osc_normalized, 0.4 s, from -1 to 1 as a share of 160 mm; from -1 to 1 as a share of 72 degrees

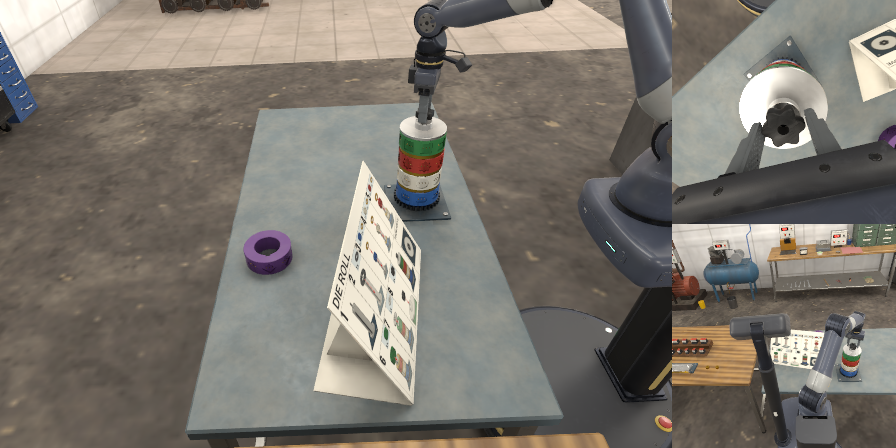R 503 -290 287, 0 1 -100, 34 94 0, 50. Base. Camera 742 736 815, 0 -76 -65, -100 3 -4

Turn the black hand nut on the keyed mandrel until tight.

[0.000, 0.001, -0.005, 0.000, 0.000, 0.019, -0.01, 0.002, 0.000, 0.000]
